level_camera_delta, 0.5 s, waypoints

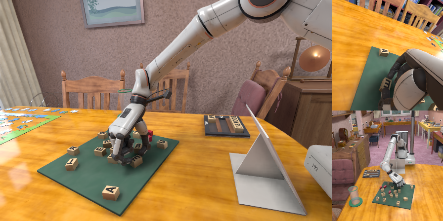R -120 351 466, 13 99 -11, -67 0 -75, 16, tips 24 40 154, 24 92 156, 9 62 105, -14 57 94, -30 55 85. Base. Camera 376, -1 35 94, 100 4 0

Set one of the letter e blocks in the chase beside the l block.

R509459508500503500485t501505499i501495499m500500494r500502494l500501495 B500500500
